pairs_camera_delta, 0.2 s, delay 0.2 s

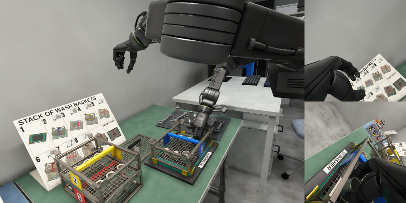R 221 168 815, -5 91 42, -59 31 -74, 26, tips 13 18 104, 20 57 106, 5 58 105, -8 36 47, -18 35 42. L -101 -121 629, -23 83 51, 77 47 -43, 26, tips 13 -20 104, 20 -58 105, 6 -59 105, -9 -34 56, -18 -33 50. Base. Camera 502, -8 -95 -31

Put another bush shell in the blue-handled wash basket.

R: position x=+2 y=+13 z=+4 rotation rx=+0.0 ry=+0.0 rz=+0.1 grip=-15 thumb thumb_x=+1 thumb_y=+16 thumb_z=-4 index index_x=-1 index_y=-8 index_z=-2 middle middle_x=+0 middle_y=-8 middle_z=-3 ring ring_x=+0 ring_y=-1 ring_z=+1 little little_x=+0 little_y=+0 little_z=+0 | L: position x=+0 y=+0 z=+0 rotation rx=+0.0 ry=+0.0 rz=+0.1 thumb thumb_x=+0 thumb_y=+0 thumb_z=+0 index index_x=+0 index_y=+0 index_z=+0 middle middle_x=-1 middle_y=+0 middle_z=+0 ring ring_x=+0 ring_y=+0 ring_z=+0 little little_x=+0 little_y=+0 little_z=+0 | base forward=+0 left=+0 turn_left=+0.0
